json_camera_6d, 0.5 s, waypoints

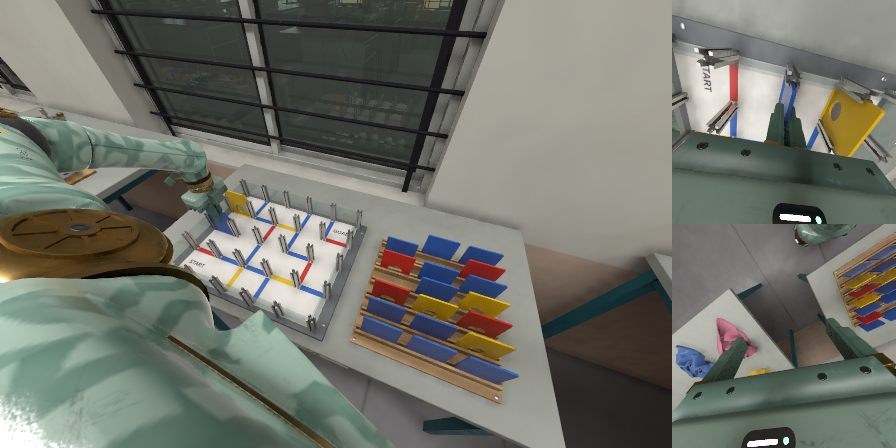R 529 159 33, 0 68 74, -76 -48 44, 110. L -368 -22 718, 0 67 74, 36 -69 63, 3. Base. Head 41 48. Camera 592, 0 -67 -74
{"right": {"position": [0.529, 0.159, 0.033], "rotation": [-0.651, 0.559, -0.514, -0.759, -0.482, 0.438], "gripper": 0.110}, "left": {"position": [-0.368, -0.022, 0.718], "rotation": [-0.932, -0.268, 0.245, 0.364, -0.690, 0.626], "gripper": 0.003}, "base": [0.000, 0.000, 0.000], "head": [0.708, 0.831]}

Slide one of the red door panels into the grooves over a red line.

{"right": {"position": [0.529, 0.158, 0.034], "rotation": [-0.651, 0.559, -0.514, -0.759, -0.481, 0.438], "gripper": 0.110}, "left": {"position": [-0.369, -0.022, 0.718], "rotation": [-0.928, -0.274, 0.252, 0.372, -0.687, 0.624], "gripper": 0.028}, "base": [0.000, 0.000, 0.000], "head": [0.707, 0.831]}
